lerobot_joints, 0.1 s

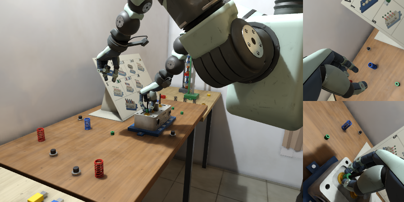R joints 118 2 57 107 44 18 -13, 471 58 87, 0 -1 -100, 89 45 0, 8, tips 13 28 104, 20 48 105, 5 49 105, -8 35 51. L joints 151 24 34 118 48 -1 3, 509 199 217, -1 0 -100, -98 -22 1, 13, tips 12 -21 104, 13 -57 106, 5 -36 62, -8 -33 55. Torso joints 715. Base. Camera -137 584 350, 72 -64 -27, -66 -75 3
{"right_j1.pos": 118.4, "right_j2.pos": 1.6, "right_j3.pos": 56.8, "right_j4.pos": 107.1, "right_j5.pos": 43.6, "right_j6.pos": 17.8, "right_j7.pos": -13.4, "right_grip.pos": 10, "right_thumb_x.pos": 12.9, "right_thumb_y.pos": 28.4, "right_thumb_z.pos": 104.0, "right_index_x.pos": 20.2, "right_index_y.pos": 48.4, "right_index_z.pos": 105.3, "right_middle_x.pos": 5.3, "right_middle_y.pos": 49.0, "right_middle_z.pos": 105.0, "right_ring_x.pos": -8.4, "right_ring_y.pos": 34.6, "right_ring_z.pos": 51.0, "left_j1.pos": 150.9, "left_j2.pos": 24.1, "left_j3.pos": 33.9, "left_j4.pos": 117.6, "left_j5.pos": 47.9, "left_j6.pos": -0.9, "left_j7.pos": 3.0, "left_grip.pos": 16, "left_thumb_x.pos": 12.4, "left_thumb_y.pos": -21.2, "left_thumb_z.pos": 104.2, "left_index_x.pos": 13.0, "left_index_y.pos": -57.3, "left_index_z.pos": 105.6, "left_middle_x.pos": 4.9, "left_middle_y.pos": -36.0, "left_middle_z.pos": 61.7, "left_ring_x.pos": -8.3, "left_ring_y.pos": -33.5, "left_ring_z.pos": 55.3, "t1.pos": 714.6, "forward.pos": 0.0, "left.pos": 0.0, "turn_left.pos": 0.0}

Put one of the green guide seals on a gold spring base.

{"right_j1.pos": 118.4, "right_j2.pos": 1.6, "right_j3.pos": 56.7, "right_j4.pos": 107.0, "right_j5.pos": 43.5, "right_j6.pos": 17.8, "right_j7.pos": -13.5, "right_grip.pos": 0, "right_thumb_x.pos": 13.4, "right_thumb_y.pos": 31.8, "right_thumb_z.pos": 103.3, "right_index_x.pos": 20.0, "right_index_y.pos": 46.0, "right_index_z.pos": 104.6, "right_middle_x.pos": 5.2, "right_middle_y.pos": 48.5, "right_middle_z.pos": 104.8, "right_ring_x.pos": -8.4, "right_ring_y.pos": 34.8, "right_ring_z.pos": 51.6, "left_j1.pos": 150.9, "left_j2.pos": 24.1, "left_j3.pos": 34.0, "left_j4.pos": 117.6, "left_j5.pos": 47.9, "left_j6.pos": -0.9, "left_j7.pos": 2.9, "left_grip.pos": 16, "left_thumb_x.pos": 12.6, "left_thumb_y.pos": -21.5, "left_thumb_z.pos": 104.2, "left_index_x.pos": 12.9, "left_index_y.pos": -57.0, "left_index_z.pos": 105.6, "left_middle_x.pos": 4.8, "left_middle_y.pos": -36.1, "left_middle_z.pos": 62.0, "left_ring_x.pos": -8.3, "left_ring_y.pos": -33.6, "left_ring_z.pos": 54.8, "t1.pos": 714.5, "forward.pos": 0.0, "left.pos": 0.0, "turn_left.pos": 0.0}
